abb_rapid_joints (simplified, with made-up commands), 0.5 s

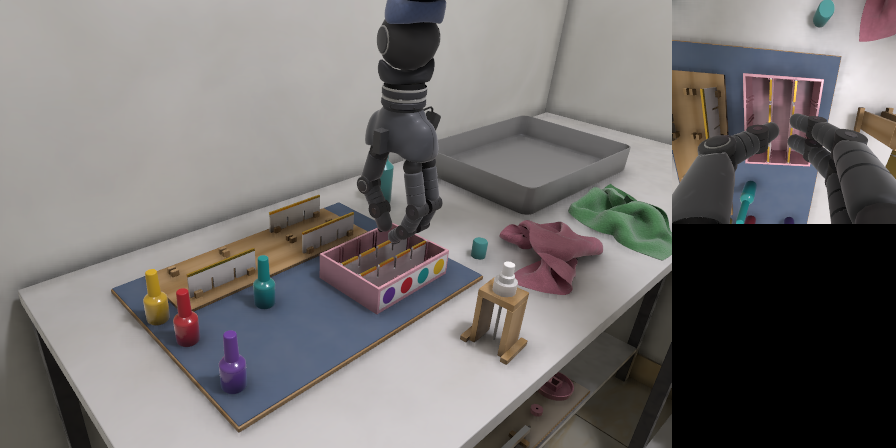R joints 115 18 -120 109 -63 17 -25, 700 -11 102, -1 0 -100, -92 -39 1, 12, tips 0 -18 177, 15 17 178, -15 16 178. Torso joints 576. Camera 65 333 486, 82 -32 -48, -35 -93 3
MoveAbsJ [115.3,18.5,-119.6,108.9,-62.8,16.7,-24.8], v10, fine, tool0;
g_MoveTo 12.0;
Set_thumb [0.0,-17.9,176.8];
Set_index [15.2,16.8,178.4];
Set_middle [-15.2,16.4,178.2];
Set_torso [575.9];

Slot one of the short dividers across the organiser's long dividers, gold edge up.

MoveAbsJ [115.0,17.9,-119.2,108.9,-62.6,15.8,-24.1], v20, fine, tool0;
g_MoveTo 12.2;
Set_thumb [0.0,-18.1,176.8];
Set_index [15.2,17.2,178.7];
Set_middle [-15.2,16.5,178.2];
